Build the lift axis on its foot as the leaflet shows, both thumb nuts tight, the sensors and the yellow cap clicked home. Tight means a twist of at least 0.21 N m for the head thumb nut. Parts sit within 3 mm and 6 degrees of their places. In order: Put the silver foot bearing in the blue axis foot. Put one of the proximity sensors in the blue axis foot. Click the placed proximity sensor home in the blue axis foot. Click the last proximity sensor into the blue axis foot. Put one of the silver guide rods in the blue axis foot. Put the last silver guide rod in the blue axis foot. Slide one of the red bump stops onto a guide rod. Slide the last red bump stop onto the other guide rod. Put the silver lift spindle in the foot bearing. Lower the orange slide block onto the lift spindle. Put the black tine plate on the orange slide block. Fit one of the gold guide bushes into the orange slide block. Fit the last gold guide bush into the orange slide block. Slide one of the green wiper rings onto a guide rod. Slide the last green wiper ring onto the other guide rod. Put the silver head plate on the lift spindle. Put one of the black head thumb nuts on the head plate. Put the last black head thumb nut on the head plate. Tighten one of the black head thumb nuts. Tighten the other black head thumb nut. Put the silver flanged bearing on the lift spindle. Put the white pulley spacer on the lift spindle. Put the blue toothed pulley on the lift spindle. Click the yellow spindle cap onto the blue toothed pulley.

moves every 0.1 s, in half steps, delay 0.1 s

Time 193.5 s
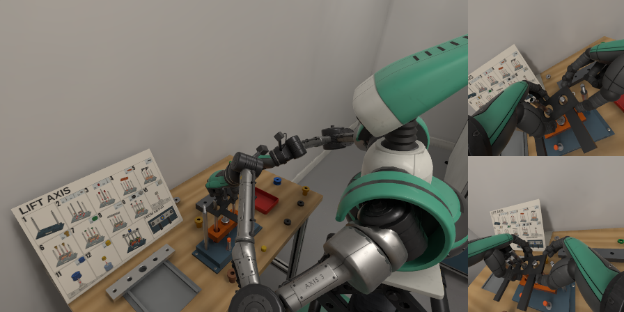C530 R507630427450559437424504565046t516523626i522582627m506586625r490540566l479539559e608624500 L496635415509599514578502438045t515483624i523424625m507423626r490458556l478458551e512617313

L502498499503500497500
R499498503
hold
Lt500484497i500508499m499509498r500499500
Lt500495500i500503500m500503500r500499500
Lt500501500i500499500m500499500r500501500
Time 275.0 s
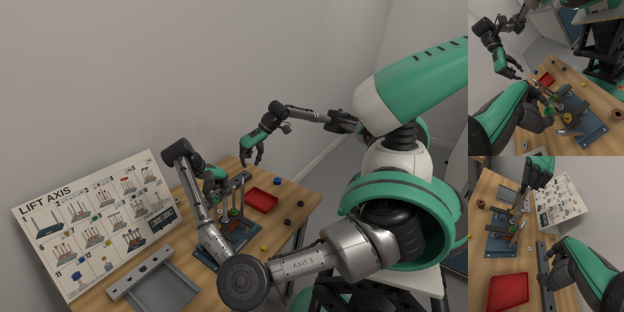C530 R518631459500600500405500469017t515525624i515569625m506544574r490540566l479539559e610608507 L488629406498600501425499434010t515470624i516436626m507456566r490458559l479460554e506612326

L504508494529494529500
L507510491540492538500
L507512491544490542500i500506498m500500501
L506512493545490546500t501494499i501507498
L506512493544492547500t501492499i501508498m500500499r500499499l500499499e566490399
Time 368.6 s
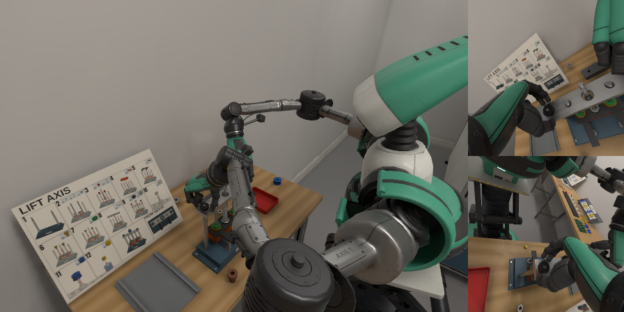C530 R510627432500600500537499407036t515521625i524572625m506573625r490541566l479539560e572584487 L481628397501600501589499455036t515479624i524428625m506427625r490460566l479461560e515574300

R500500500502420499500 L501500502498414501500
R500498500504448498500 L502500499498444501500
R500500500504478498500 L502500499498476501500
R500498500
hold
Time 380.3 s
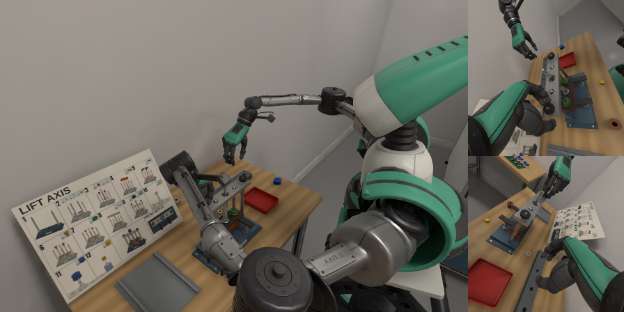C530 R504630466500600499432500426040t515519624i523574625m507574625r491540566l479539559e600585506 L480628396500600499482499402037t515479625i524428625m507427625r490460564l479461559e513581301

Lr500500502
hold
hold
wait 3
L502500499t500495500i500504500m500504500
L503502501t500489500i500509500m500510500
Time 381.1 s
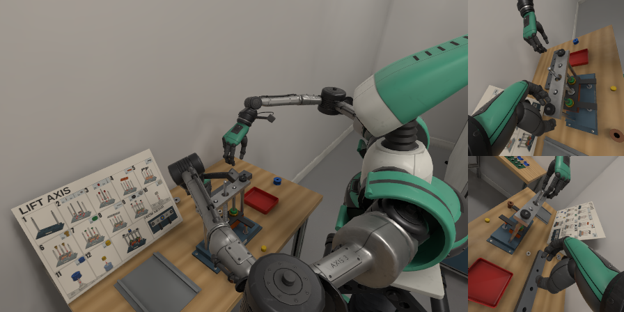C530 R504631466500600499432500426040t515519624i523574625m507574625r491540566l479539559e599585506 L480628396500600500496500400037t515479625i524428625m507427625r490460566l479461559e515581298

L505502502501502502500t500487500i500512500m500512500
L505502502t501497498i499501499m500500499
L504502498500502500500t502489495i498503498m499503497r500500498l500499499
L503502497500504500500t503475490i498509496m499508495r500500497l500500497
L502498499500506500500t504470487i498514495m499513494l501500497
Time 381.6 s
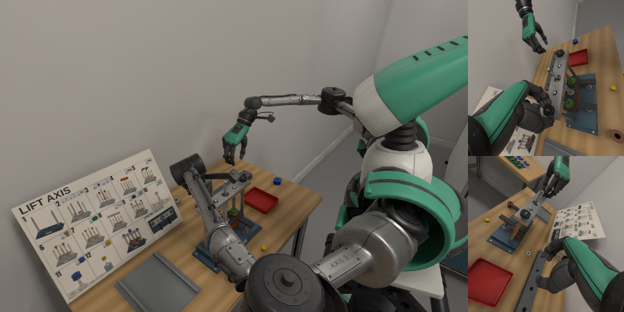C530 R504631466500600499432500426040t515519624i523574625m507574625r491540566l479539559e599585506 L481628396499600500495500400022t515471624i524434625m506434625r490460566l479461559e515581298

R502498499 L503498501500510500500t504473488r500500497l501499497
L503498501500518500500t504471488i498517495m500516494r500500497l501499498
L503498501500526500500l500500498
L503498501500528500500t502471488r500500497l500500498
L504498500500528500500m500514494l500500498
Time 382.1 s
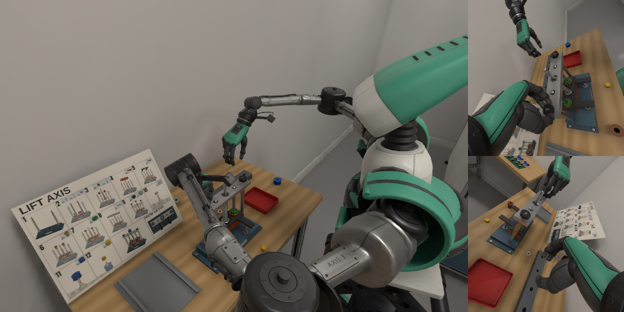C530 R504630466500600499432500426040t515519624i523574625m507574625r491540566l479539559e600585506 L481628396499600500482500402019t517468623i524435625m505435624r490460561l479460555e514582300

L504498500500530500500
L504498500498530501500t499470487r500499498l500499498
L506498500498530501500
L506498498500528500500t496471487i497517494m501512495e488494523
L506498500499522498500t495471487r499499499l500499499
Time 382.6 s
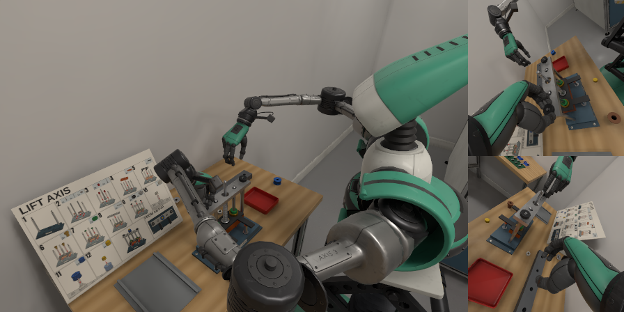C530 R504631466500600499432500426040t515519624i523574625m507574625r491540566l479539559e600585506 L480628396499600500458500409018t520468623i525435625m504437624r490459558l479459552e511582305

L506498500500516500500
L504498500500512500500t493471487m502513494
L502498499500512500500i498514495r500499499
L502498499500510500500
L502498499500512500500t492471487r500499499
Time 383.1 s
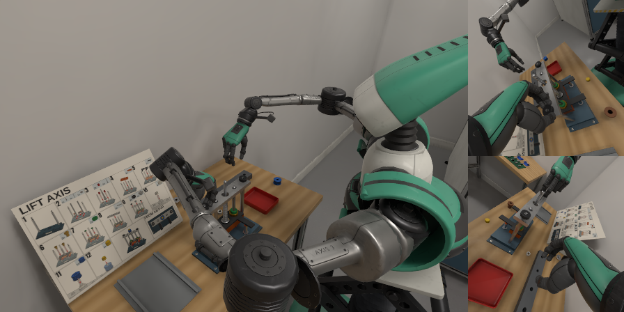C530 R504630466500600499432500426040t515519624i523574625m507574625r491540566l479539559e600585506 L481628396500600500445500416017t520468623i524436625m505435625r490458556l478458551e509582308

L502498499498518501500
L502498499498524501500
L502500499500522500500t490472487
L500500500500516500500
L500498500500512500500
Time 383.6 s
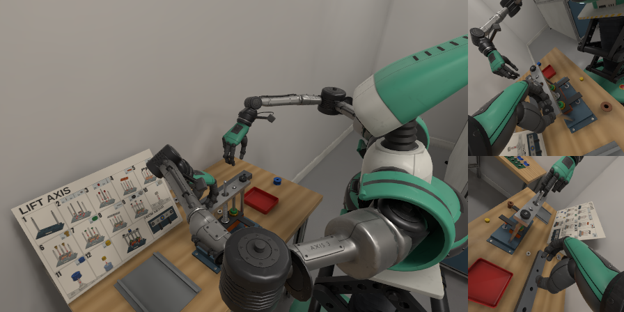C530 R504630466500600499432500426040t515519624i523574625m507574625r491540566l479539559e600585506 L481628396499600500434500425017t520468623i524437624m506435625r490457556l478458551e508582311

L497498503500510500500t490472487i498509497m500516493
L496498506500510500500
L496498506500510500500i499506498m499517493
L496498506501512502500
L496498506501514502500
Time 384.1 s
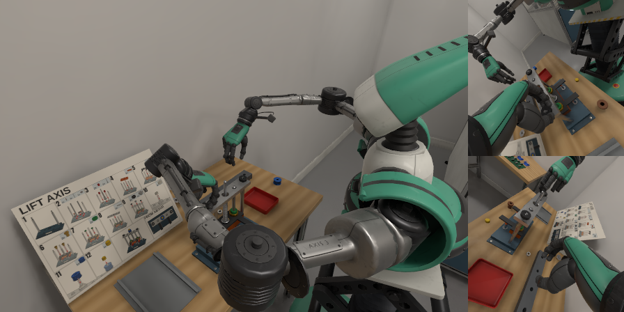C530 R504630466500600500432500426040t515519624i523574625m507574625r491540566l479539559e599585506 L481628395500600500427500432015t518467623i523440624m507434625r490457556l478458551e507582313

L496498506500510500500t490473487m500517492
hold
hold
L497498508501502502500
hold
Lt496481492i499505498m500514494
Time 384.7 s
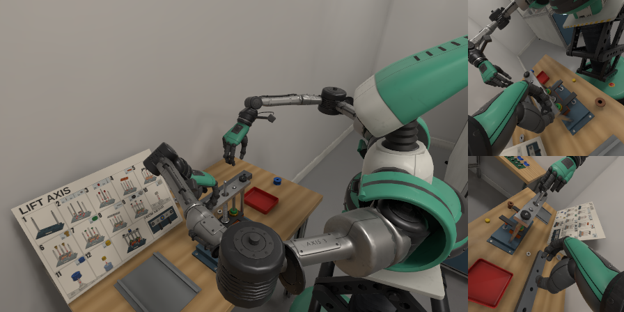C530 R504630466500600500432500426040t515519624i523574625m507574625r491540566l479539559e600585506 L481628395500600500422500437015t518466623i523441623m506433625r490457556l478458551e506583315

Lt496493498i500502500m500505499
L496494506t499500500i500499500m500499500
L498478505t498501500i500499500m500498500
L498464505t498501500i500498500m500498500e500480506
L496458506500496500500t498501500i500498500m500498500
L492464508500492500500t498509501i500491501m500493500r500502503l500501501
